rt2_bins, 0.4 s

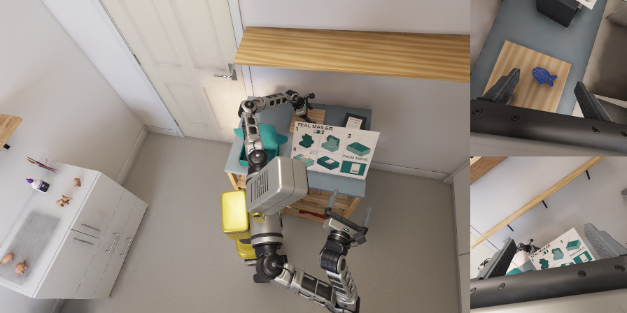R 351 -62 588, 50 86 -7, 81 -50 -31, 110. L 378 627 141, 53 -8 -84, -20 -98 -4, 89. Base. Camera 98 -336 1506, -12 48 -87, 98 -6 -17

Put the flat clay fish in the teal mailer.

0 128 128 128 128 128 128 0 130 130 100 125 142 131 49 128 128 128
